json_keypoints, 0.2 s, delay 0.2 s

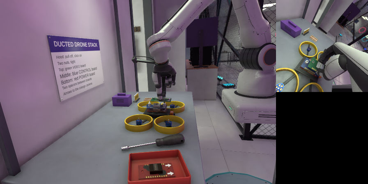R 509 72 979, 0 -3 -100, 1 -100 3, 27, tips 21 43 176, 34 91 178, 9 91 178, -15 61 79, -31 60 72. Base. Camera 383 887 1215, 28 -93 -25, -96 -27 -8
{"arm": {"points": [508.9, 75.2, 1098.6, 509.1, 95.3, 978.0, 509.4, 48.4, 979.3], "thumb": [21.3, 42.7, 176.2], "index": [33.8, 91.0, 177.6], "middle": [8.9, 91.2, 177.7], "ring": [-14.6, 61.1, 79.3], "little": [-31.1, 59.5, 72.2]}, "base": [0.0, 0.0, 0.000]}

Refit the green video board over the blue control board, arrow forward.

{"arm": {"points": [522.7, 75.2, 1098.0, 522.6, 88.0, 977.6, 523.1, 55.5, 978.5], "thumb": [21.6, 51.4, 174.2], "index": [32.8, 87.6, 176.7], "middle": [8.8, 87.0, 176.4], "ring": [-15.0, 61.6, 78.9], "little": [-30.2, 58.8, 72.9]}, "base": [0.1, -0.2, 0.000]}
